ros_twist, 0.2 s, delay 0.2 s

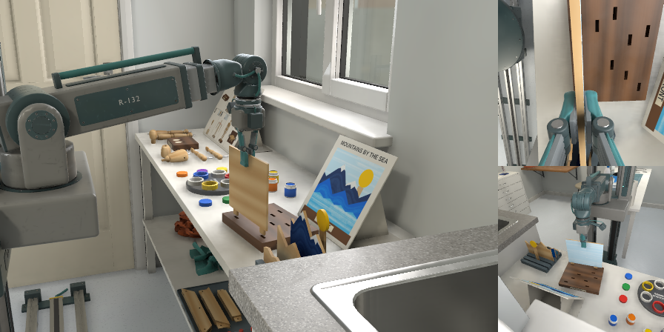R 534 88 205, 0 0 -100, 99 15 0, 5. Camera 101 -1089 562, 33 90 -28, 94 -35 0

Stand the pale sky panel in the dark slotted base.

twist: {linear: {x: 0.000, y: 0.001, z: -0.005}, angular: {x: 0.00, y: 0.00, z: 0.00}}
gripper: {position: 0.000}
